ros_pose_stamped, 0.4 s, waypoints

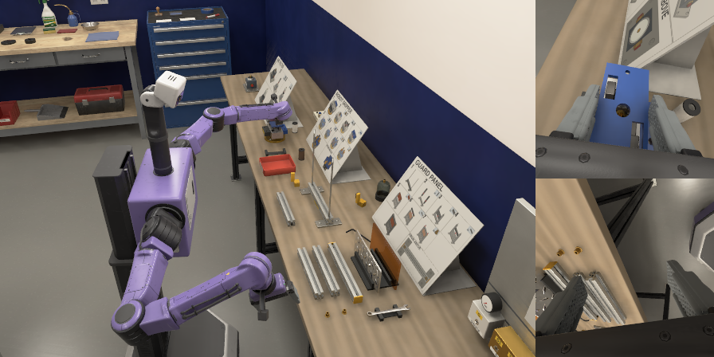R 417 -418 117, 32 29 -90, -94 -1 -34, 94. L 465 806 112, -14 81 -58, 99 17 0, 58. Base. Camera 365 -1338 1138, 2 84 -54, 100 -4 -2
right_pose: {position: {x: 0.4168, y: -0.4183, z: 0.1166}, orientation: {x: -0.712, y: 0.666, z: -0.021, w: 0.221}}
right_gripper: {position: 0.0940}
left_pose: {position: {x: 0.4653, y: 0.8060, z: 0.1115}, orientation: {x: -0.573, y: -0.678, z: -0.297, w: 0.353}}
left_gripper: {position: 0.0581}
base: {forward: 0.0000, left: 0.0000, turn_left: 0.000}

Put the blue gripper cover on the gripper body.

right_pose: {position: {x: 0.4167, y: -0.4187, z: 0.1165}, orientation: {x: -0.712, y: 0.666, z: -0.021, w: 0.221}}
left_pose: {position: {x: 0.4654, y: 0.8062, z: 0.1059}, orientation: {x: -0.573, y: -0.677, z: -0.297, w: 0.353}}
left_gripper: {position: 0.0481}
